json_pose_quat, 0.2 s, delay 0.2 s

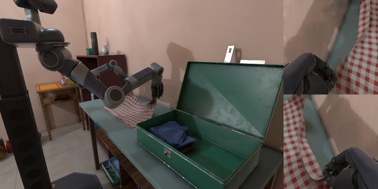R 627 -221 144, 3 4 -100, 68 73 4, 0, tips 16 47 121, 26 53 125, 4 54 125, -13 47 122, -28 50 109. L 625 151 144, 3 -4 -100, -70 72 -5, 0, tips 15 -51 120, 22 -55 125, 4 -52 124, -13 -49 121, -28 -51 109. Base. Camera 5 -975 450, 54 79 -28, 82 -57 -3
{"right": {"position": [0.627, -0.221, 0.144], "rotation": [0.005, 0.368, 0.929, 0.022], "gripper": 0.000, "thumb": [0.016, 0.047, 0.121], "index": [0.026, 0.053, 0.125], "middle": [0.004, 0.054, 0.125], "ring": [-0.013, 0.047, 0.122], "little": [-0.028, 0.050, 0.109]}, "left": {"position": [0.625, 0.151, 0.144], "rotation": [0.006, -0.376, 0.926, -0.023], "gripper": 0.000, "thumb": [0.015, -0.051, 0.120], "index": [0.022, -0.055, 0.125], "middle": [0.004, -0.052, 0.124], "ring": [-0.013, -0.049, 0.121], "little": [-0.028, -0.051, 0.109]}, "base": [0.000, 0.000, 0.000]}

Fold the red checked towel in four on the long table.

{"right": {"position": [0.671, -0.221, 0.121], "rotation": [0.001, 0.372, 0.928, 0.003], "thumb": [0.018, 0.067, 0.111], "index": [0.020, 0.038, 0.119], "middle": [0.005, 0.046, 0.121]}, "left": {"position": [0.669, 0.151, 0.121], "rotation": [0.001, -0.378, 0.926, -0.005], "thumb": [0.018, -0.067, 0.112], "index": [0.020, -0.040, 0.119], "middle": [0.005, -0.046, 0.121]}}
